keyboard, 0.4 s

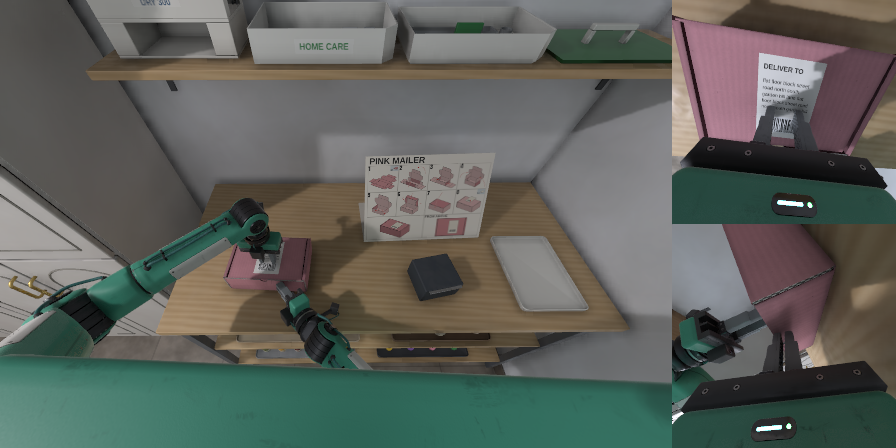R -161 712 315, -62 20 76, -3 96 -27, 4. L -209 691 400, 0 100 1, 100 0 -8, 26. Base. Head 2 52. Camera 779, 0 79 61, 100 0 0

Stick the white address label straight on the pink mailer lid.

R> z3 L> a2 s23
